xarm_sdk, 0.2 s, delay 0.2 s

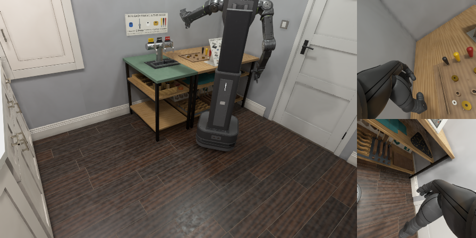R 164 -300 721, -7 -18 -98, 99 13 -10, 81, tips 13 -10 103, 18 89 104, 3 90 105, -11 90 102, -24 88 86. L 557 529 1092, 2 -1 -100, -97 25 -2, 19, tips 13 -18 91, 14 -62 92, 5 -37 62, -9 -34 55, -18 -33 50. Base. Camera -1979 40 1515, 82 17 -55, 24 -97 5
right.set_servo_cartesian([164.1, -300.4, 721.1, -174.4, 9.9, 98.4])
right.set_gripper_position(850)
right.move_thumb(12.7, -10.4, 103.3)
right.move_index(17.7, 89.0, 104.2)
right.move_middle(3.4, 89.7, 105.3)
right.move_ring(-10.5, 90.0, 102.2)
right.move_little(-23.6, 87.9, 85.7)
left.set_servo_cartesian([556.6, 529.4, 1091.6, -178.8, -0.2, -104.2])
left.set_gripper_position(197)
left.move_thumb(13.4, -17.9, 90.8)
left.move_index(14.0, -61.6, 91.9)
left.move_middle(5.1, -36.7, 62.0)
left.move_ring(-8.5, -33.8, 55.3)
left.move_little(-18.3, -32.7, 50.0)
base.move(0.0, 0.0, 0.0)

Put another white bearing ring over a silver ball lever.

right.set_servo_cartesian([164.2, -300.6, 721.1, -174.5, 9.9, 98.4])
right.move_thumb(12.5, -10.3, 103.3)
right.move_index(17.8, 89.0, 104.3)
right.move_middle(3.3, 89.6, 105.3)
right.move_ring(-10.6, 89.9, 102.2)
right.move_little(-23.7, 87.8, 85.8)
left.set_servo_cartesian([562.8, 525.8, 1092.7, -178.7, 0.0, -104.7])
left.set_gripper_position(203)
left.move_thumb(13.5, -17.5, 90.9)
left.move_index(13.7, -62.3, 91.8)
left.move_middle(5.1, -36.7, 61.7)
left.move_ring(-8.6, -33.7, 55.3)
left.move_little(-18.1, -32.9, 49.3)
base.move(0.1, -0.2, 0.0)
